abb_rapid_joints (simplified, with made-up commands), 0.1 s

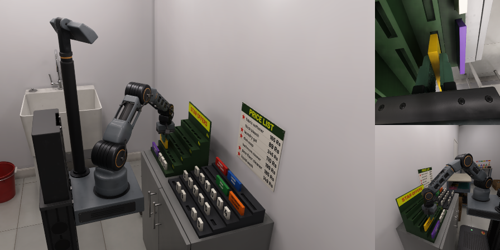R joints -46 44 84 0 52 -44, 431 381 120, 0 1 -100, -100 1 0, 11. Torso joints 523. Base. Camera -90 -1188 978, 35 84 -42, 93 -37 4
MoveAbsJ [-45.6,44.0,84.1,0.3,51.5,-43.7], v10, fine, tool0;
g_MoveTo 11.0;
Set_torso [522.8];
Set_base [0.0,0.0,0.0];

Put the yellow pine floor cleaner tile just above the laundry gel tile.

MoveAbsJ [-45.6,44.2,84.1,0.3,51.3,-43.7], v10, fine, tool0;
g_MoveTo 0.0;
